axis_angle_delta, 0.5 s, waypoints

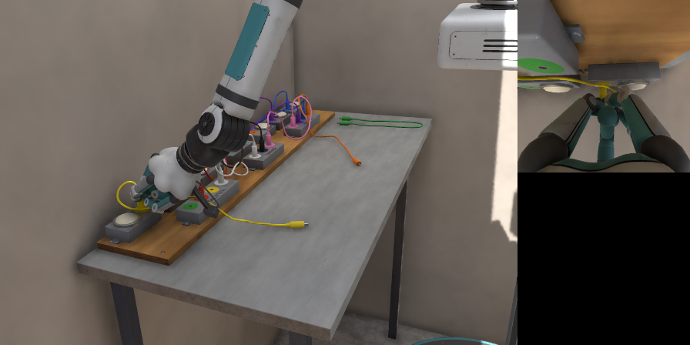R 667 386 64, 76 0 -65, 54 56 63, 23, tips 0 21 112, -5 5 130, -1 15 145, 15 -16 87, -16 6 146. Base. Camera 78 1074 473, 41 -83 -38, -91 -42 -5

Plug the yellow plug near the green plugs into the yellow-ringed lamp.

position: 0.0 -0.2 -0.3; rotation: -0.10 0.99 0.06 1.2; gripper: 2.0; thumb: 0.0 0.6 -0.9; index: -1.0 -0.1 -1.1; middle: -0.3 -1.4 -0.7; ring: -0.3 -0.1 0.6; little: 1.4 -0.3 -0.6
base: 0.0 0.0 0.0
